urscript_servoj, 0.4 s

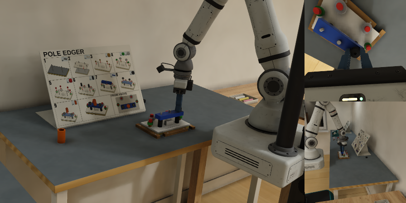R joints -19 18 137 0 25 163, 391 111 87, 0 0 -100, 59 -81 0, 23. Torso joints 510. Base. Camera -563 1262 614, 65 -68 -33, -70 -71 8
servoj([-0.3232, 0.3105, 2.3928, -0.0007, 0.4380, 2.8400])
rq_move(202)
set_torso([0.510])
set_base([0.000, 0.000, 0.0000])

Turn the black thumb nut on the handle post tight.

rq_move(168)
set_base([0.000, 0.000, -0.0001])
